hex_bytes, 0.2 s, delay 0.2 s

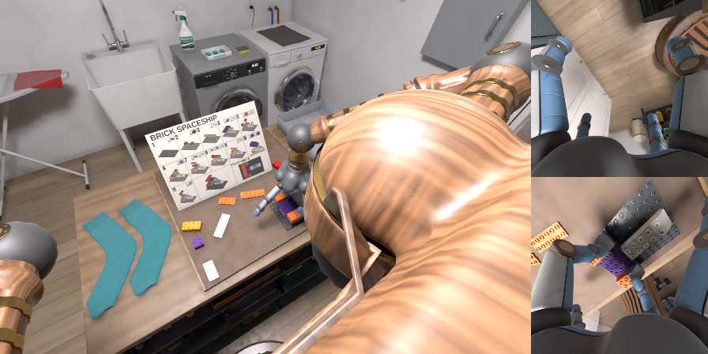R 99 716 527, 0 100 0, 49 0 -87, 75, tips 0 -47 179, 146 0 157, 1 47 178, -146 0 158. L -705 597 -107, 0 100 0, 65 0 76, 195, tips 0 110 179, 110 0 179, 0 -110 179, -110 0 179. Base. Head -50 48. Camera 1664, 0 75 66, 100 0 0

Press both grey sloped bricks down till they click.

8027F883F800800800995800800800800800800800800800800800800800800800800800800000800800800800800800800800800800800800800800800800800
